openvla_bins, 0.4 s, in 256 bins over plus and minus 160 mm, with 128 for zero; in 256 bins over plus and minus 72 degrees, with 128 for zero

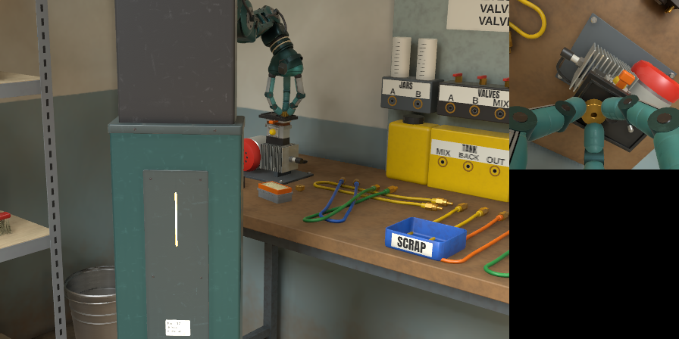R 82 -164 1962, -1 97 26, -79 -16 59, 16, tips 0 -17 153, 14 8 153, -13 8 152. Base. Camera 505, 1 -97 -24

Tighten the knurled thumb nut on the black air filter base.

129 128 128 128 132 129 0 128 126 129 130 129 130 125 130 130 128 128 128
